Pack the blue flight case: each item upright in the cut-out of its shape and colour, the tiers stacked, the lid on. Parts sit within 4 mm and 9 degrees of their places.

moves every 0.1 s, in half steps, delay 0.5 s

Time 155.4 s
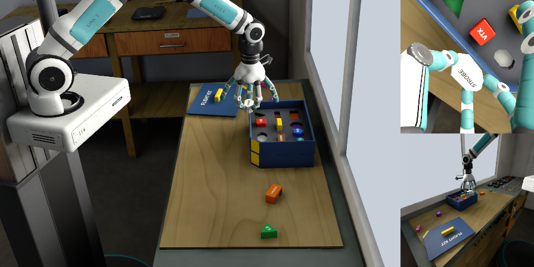C532 R529687595495600501487501401045t500468646i589471645m517524647r482524647l409470644e453568564

R497520497
hold
hold
hold
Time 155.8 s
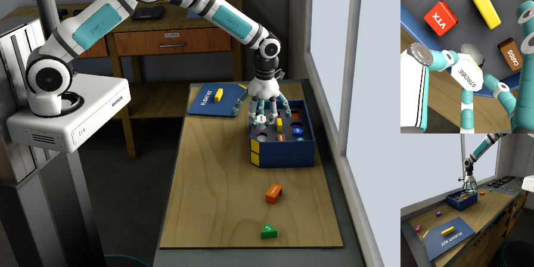C532 R535697583493600501494501400045t500468646i589471645m517524647r482524647l410471645e460575561

R498500501499498496500
R496504501496496495500
R496506499
R497506499
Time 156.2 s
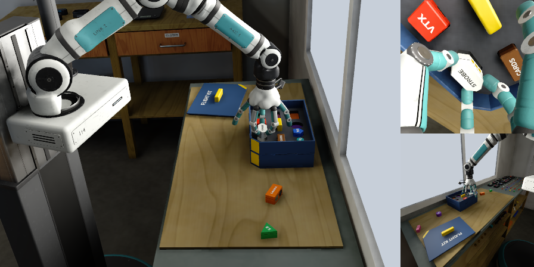C532 R535702582493600501494500400045t500468646i589471645m517524647r482524647l410471645e461577561

R497508499
R496510499
R496510499
R497510499
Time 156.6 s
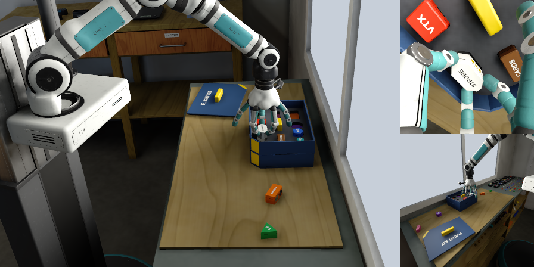C532 R535703582495600499495499400045t500468646i589471645m517524647r482524647l410471645e461576562

hold
hold
hold
hold
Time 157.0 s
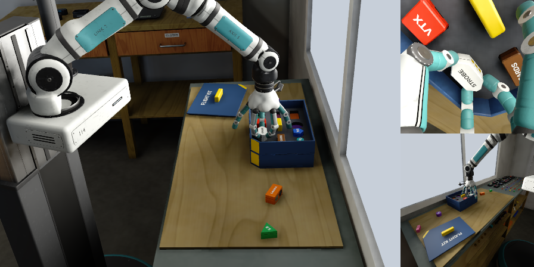C532 R535705582495600499495499400045t500468646i589471645m517524647r482524647l410471645e461578562

Rt500510496m494491496r506492496l501500500
Rt500504499m498497499r502497499
Rt500499500m500501500r500501500l499500500
Rm500501500l499500500
Rm500501500r500501500
Rt500499500m500501500r499501500
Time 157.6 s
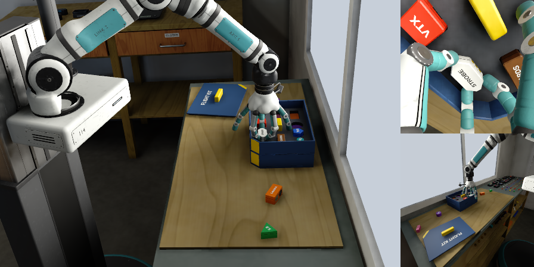C532 R535706582495600499495499400045t500468646i589471645m517524647r482524647l410471645e462578562

Rt500497500i502499499m502503500r498503500l499500499
Rt500496499m502503499r497503499
Rt500498500i506498497l495498497
Ri506498497m502502500r498502500l494498497
